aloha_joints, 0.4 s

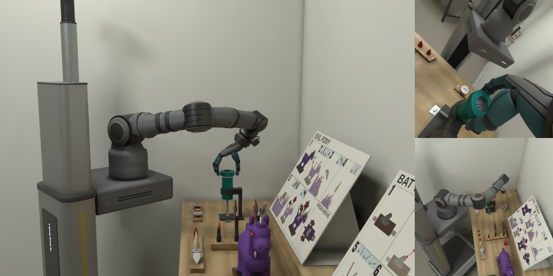R joints 70 77 80 86 134 -102 56, 399 -127 174, 1 1 -100, -75 66 0, 56, tips 13 5 105, 20 73 105, 6 73 105. Torso joints 578. Base. Camera -657 -1263 540, 64 76 -15, 76 -64 0
[1.228, 1.346, 1.397, 1.504, 2.344, -1.783, 0.972, 0.69, 0.013, 0.005, 0.105, 0.020, 0.073, 0.105, 0.006, 0.073, 0.105, 0.578, 0.000, 0.000, 0.000]

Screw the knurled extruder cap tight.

[0.989, 1.072, 1.169, 1.622, 2.173, -1.833, 0.130, 0.69, 0.012, 0.005, 0.105, 0.020, 0.073, 0.105, 0.006, 0.073, 0.105, 0.578, 0.000, 0.000, 0.000]
